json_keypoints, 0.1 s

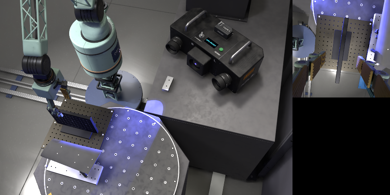R 122 -600 330, 0 0 -100, 0 -100 0, 89. Camera 825 -1145 1644, -21 45 -87, 95 29 -8
{"arm": {"points": [122.3, -600.1, 449.8, 122.0, -545.6, 329.6, 122.1, -655.1, 329.9]}}

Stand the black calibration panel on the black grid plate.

{"done": true}
